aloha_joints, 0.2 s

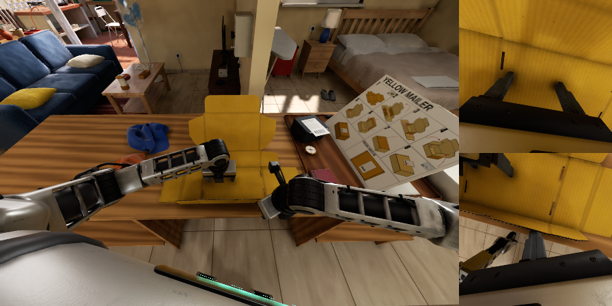R joints 56 36 -93 124 39 -73 50, 328 -46 867, 25 23 -94, 67 -74 0, 0. L joints 34 30 -60 102 34 -91 71, 410 129 816, 18 5 -98, 25 -97 0, 85. Torso joints 478. Base. Head 14 50. Camera 112 18 1347, 63 15 -76, 24 -97 0
[0.592, 0.516, -1.050, 1.772, 0.590, -1.582, 1.244, 0.77, 0.983, 0.627, -1.626, 2.160, 0.689, -1.280, 0.876, 0.00, 0.478, 0.000, 0.000, 0.000, 0.242, 0.870]

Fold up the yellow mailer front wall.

[0.581, 0.515, -1.061, 1.746, 0.588, -1.552, 1.228, 0.77, 1.017, 0.527, -1.566, 1.996, 0.806, -1.340, 0.893, 0.00, 0.477, 0.000, 0.000, 0.000, 0.240, 0.869]
